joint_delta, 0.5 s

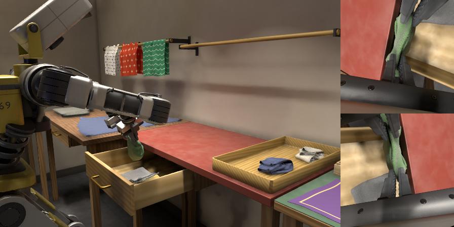R joints 72 17 -90 101 48 -67 -3, 458 61 789, 41 33 -85, 91 -4 42, 7. L joints 74 47 -90 116 54 -70 -20, 464 142 790, 41 -12 -90, -91 4 -42, 9. Torso joints 317. Base. Camera -186 -989 1130, 62 76 -18, 77 -64 -2

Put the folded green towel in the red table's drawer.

R460494481487477517511497 L457502482494472525511496 B500500500
